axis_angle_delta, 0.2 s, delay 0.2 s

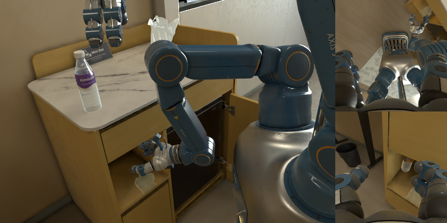R 484 -159 657, 94 -21 -28, -22 -98 0, 71, tips 0 -47 116, 15 46 118, -15 46 117. L 445 56 1149, 0 0 -100, -1 -100 0, 115, tips 0 72 116, 15 -71 117, -15 -71 117. Camera 331 531 1247, 6 -86 -51, -100 -3 -8

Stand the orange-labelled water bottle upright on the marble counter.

right position: 0.2 -2.1 -10.1; rotation: 0.02 0.08 1.00 6.8; gripper: 7.1; thumb: 0.0 0.0 0.0; index: 0.0 0.0 0.0; middle: -0.1 0.1 0.0
left position: 0.0 0.0 0.0
